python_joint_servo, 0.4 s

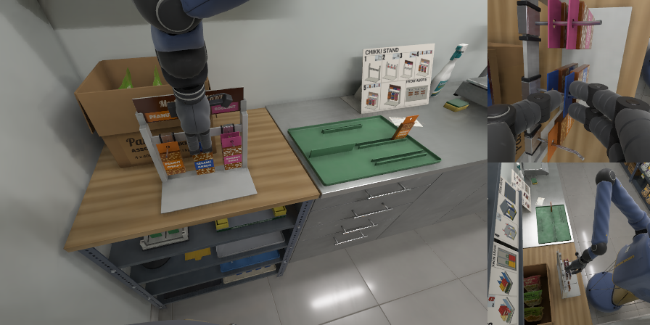R joints 131 -2 -98 119 -62 11 4, 512 275 205, 28 18 -94, -80 -50 -34, 8, tips 0 -20 177, 15 10 178, -15 10 178. Torso joints 643. Base. Camera 134 24 552, 68 22 -70, 31 -95 0
arm.servo_j([2.280, -0.032, -1.711, 2.082, -1.075, 0.184, 0.062])
arm.gripper.move(0.008)
arm.move_thumb(0.000, -0.020, 0.177)
arm.move_index(0.015, 0.010, 0.178)
arm.move_middle(-0.015, 0.010, 0.178)
torso.move(0.643)
base.move(0.000, 0.000, 0.000)

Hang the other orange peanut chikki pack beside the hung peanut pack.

arm.servo_j([2.311, 0.044, -1.686, 2.085, -1.097, 0.247, 0.008])
arm.move_middle(-0.015, 0.011, 0.178)
